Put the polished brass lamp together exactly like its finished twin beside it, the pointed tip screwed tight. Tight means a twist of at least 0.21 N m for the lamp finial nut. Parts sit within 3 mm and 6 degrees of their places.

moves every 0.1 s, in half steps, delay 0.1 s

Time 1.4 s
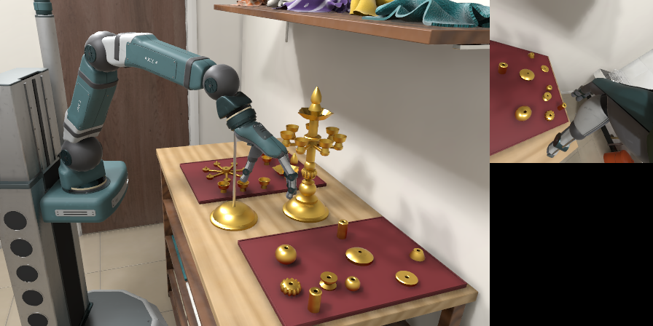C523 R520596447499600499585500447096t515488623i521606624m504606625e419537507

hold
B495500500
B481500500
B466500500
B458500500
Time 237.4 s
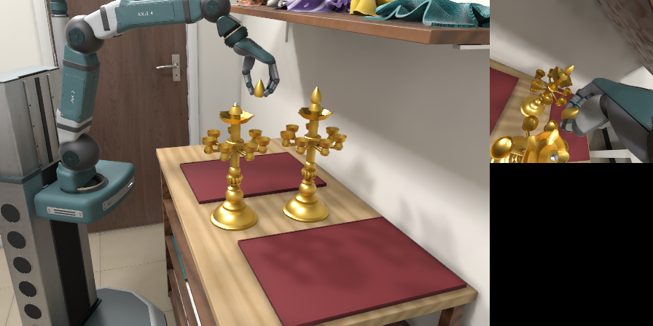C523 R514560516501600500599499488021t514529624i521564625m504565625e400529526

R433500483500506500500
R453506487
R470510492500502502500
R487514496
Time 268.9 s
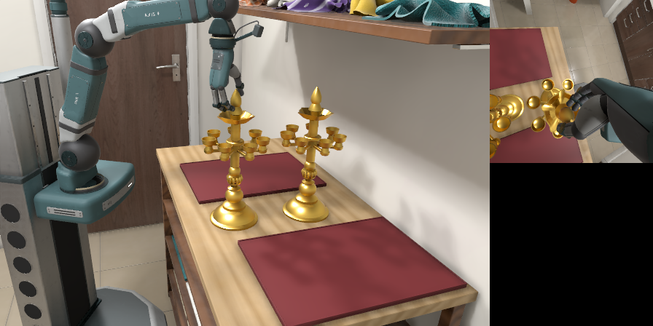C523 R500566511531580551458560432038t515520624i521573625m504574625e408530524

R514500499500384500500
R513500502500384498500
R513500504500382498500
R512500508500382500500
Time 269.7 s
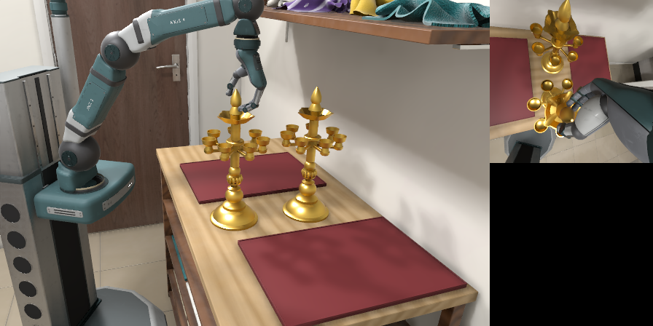C523 R501565512445580524573560469039t515520624i521573625m504574625e425537520

R499500515500384500500
R494500513500384500500
R492500512500384500500
R492500510500384500500
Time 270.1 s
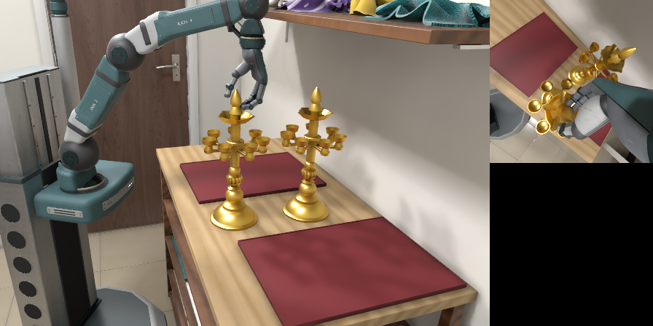C523 R501566513446580474572560535039t515520624i521573625m504574625e428539523

R489500508500384500500
R487500507500382500500
R486498503500384500500
R485498499500384502500
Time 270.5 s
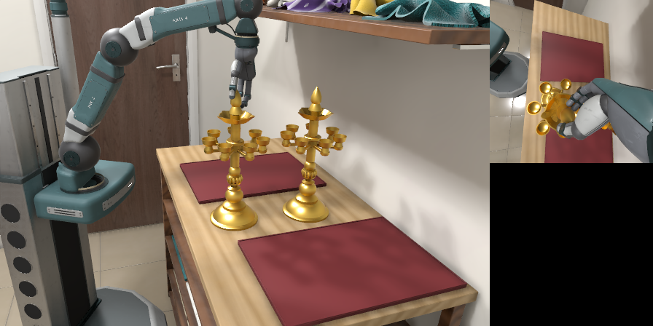C523 R501566513479580444529560574039t515520624i521573625m504574625e423536525

R487500496500384502500
R489500494500384500500
R488500492500382500500
R490500490500392500500
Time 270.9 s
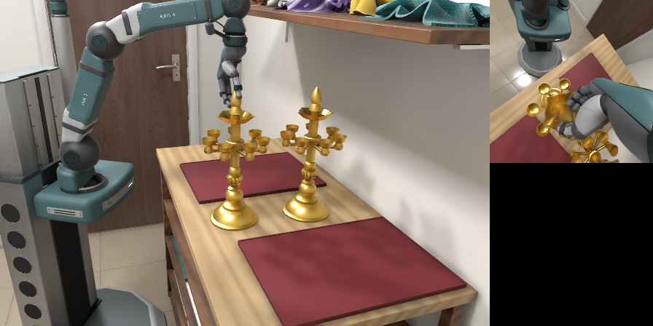C523 R500565513534580450456560566039t515520624i521573625m504574625e414532527

R494500491500408500500
R499498494500436500500
R500498498500470500500
hold
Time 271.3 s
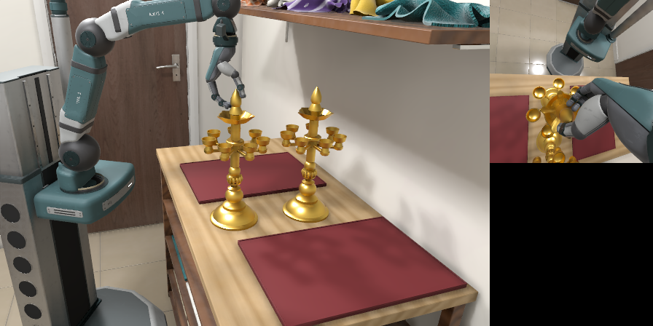C523 R499565512556580477426560531039t515520624i521573625m504574625e407530526

hold
hold
R502502500t500506500i500495500m500494500
Rt500512500i500489500m500488500
hold
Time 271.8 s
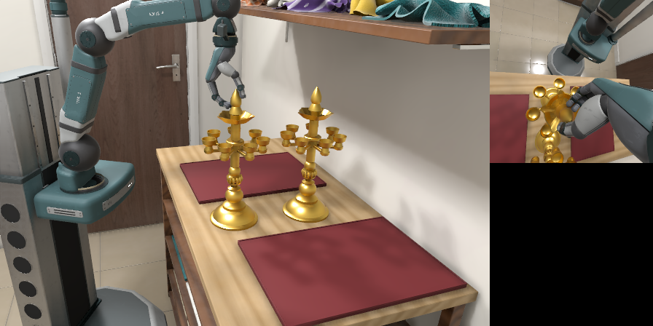C523 R500566512556580477426560530033t515523624i521571625m504570626e407530526

Rt500498500i500496501
Rt500507498i499498499m500499499
Rt501518495i499492497m500496497
R500500498t502528492i499486495m500494497
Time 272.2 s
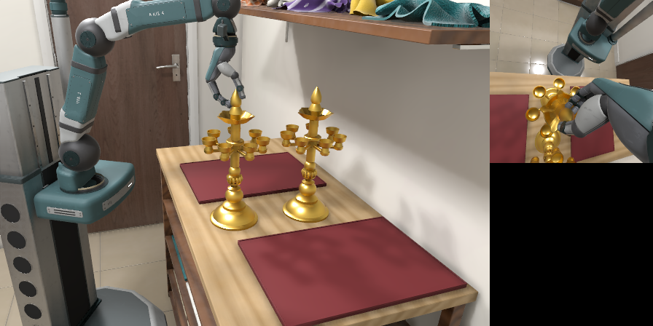C523 R499566512556580477426560530027t515524625i521566626m504565626e407530526

Rt502528491i499485495m501492497
R498500500500504500500t503528491i499484495m501492497
R500500502500526500500
R501500506500554500500
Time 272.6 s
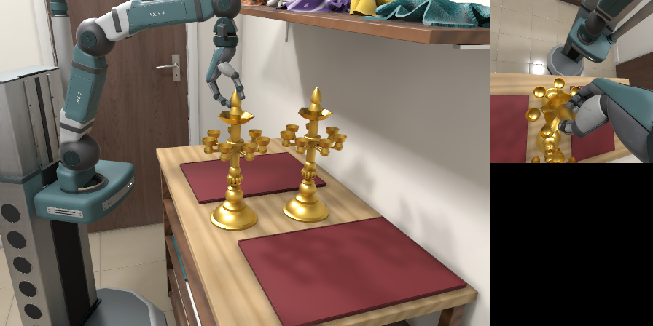C523 R500566512555580475427560533025t515525625i521566625m504565625e407530526

R504500507500578500500
R506500509500594500500
R510500508500602498500
R509500506500602498500
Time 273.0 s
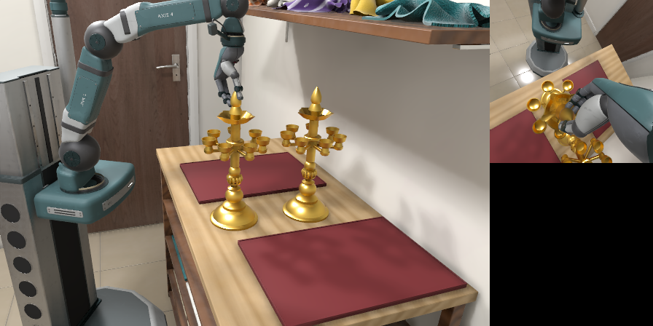C523 R500566513532580449457560568025t514525625i521566625m504565625e412532526

R511500504500602500500
R513500502500602500500
R512500498500602498500
R509500496500602498500
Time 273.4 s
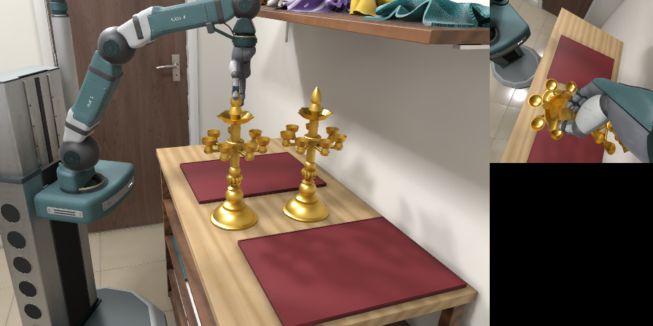C523 R501566513488580441514560578025t514525625i521566625m504565625e421535526

R509500494500602500500
R509500492500602500500
R506500491500602500500
R504500489500602500500
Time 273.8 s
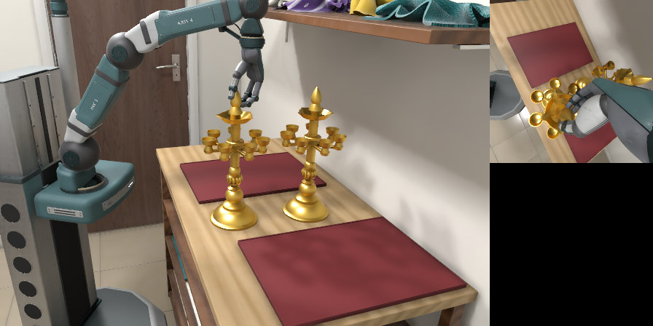C523 R501566513452580464564560548025t514525625i521566625m504565625e427538524

R504500487500602500500t506528491
R500500488500602500500
R498502488500602500500
R495502487500600502500
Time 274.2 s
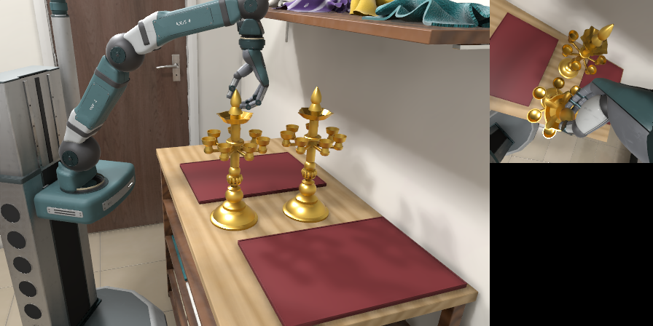C523 R502566512441580506580560491026t513525625i521565625m505566624e427539521

R494500489500602502500
R492500489500602502500
R490500492500602500500
R488502492500602502500t508528490m500491498
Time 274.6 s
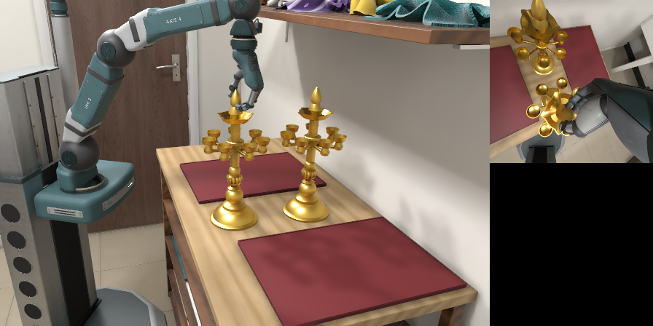C523 R502566511461580545553560440025t513525625i521565625m505566624e422536520

R487502494500602502500
R487500496500602502500
R486500501500602502500
R486500503500602502500
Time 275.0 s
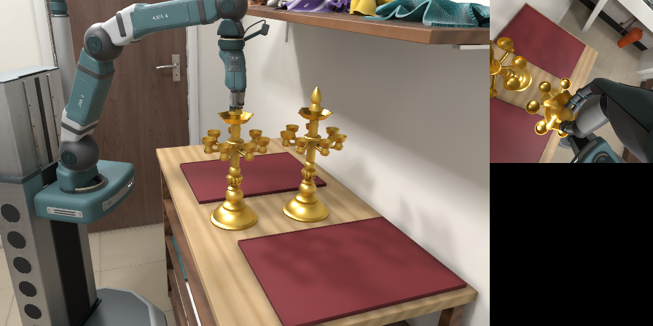C523 R501566511502580560499560420025t513525624i522566625m504565625e414533521

R487500505500602502500
R489500506500604502500
R491500508500604500500
R492500510500600500500t510528490m500492498
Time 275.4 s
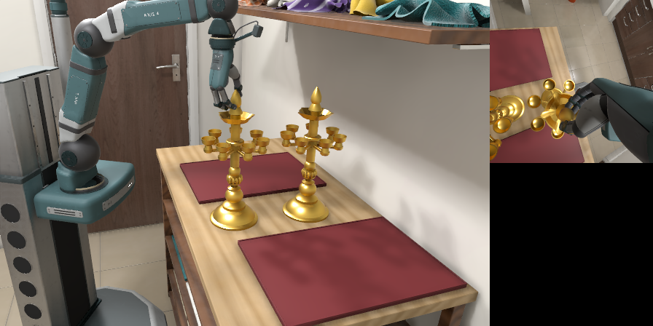C523 R500566511542580543445560442026t512525624i522565625m504566625e407530524

R494500509500588500500
R496500509500570502500
R497500505500542500500
hold
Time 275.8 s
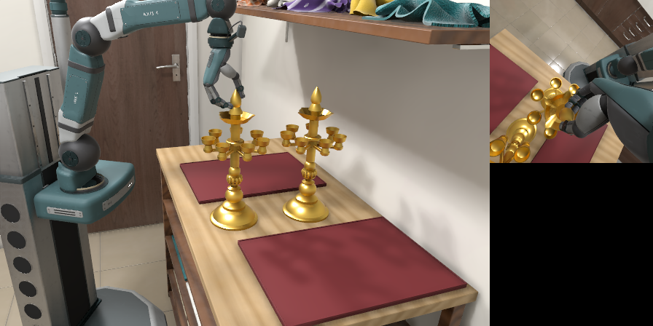C523 R500566512558580514422560482025t512525624i522565625m504566625e405530525

Rt512528490
R500500500500502500500
hold
hold
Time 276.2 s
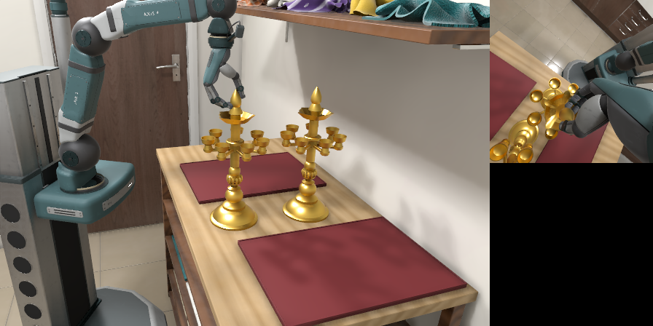C523 R499566512558580512421560484025t513525624i522565625m504566625e405530525

Rt509522494i499488496m500494499
Rt503508499i499496499m500498500
Rt500499500i500501500m500501500
Rt500497500i500503500m500503500
Rt500496499i500505500m500505500
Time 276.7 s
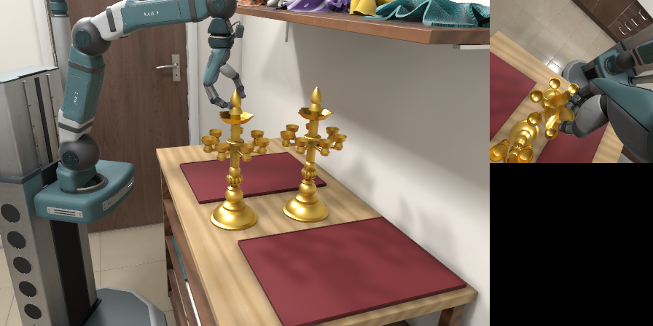C523 R499566512559580512421560484028t513524625i522566625m504566625e405530525

Rt501494499i499508500m500508500
Rt501496500i499506500m500505500
Rt501499500i499503500
R500498500t501498500i500503500m501503500
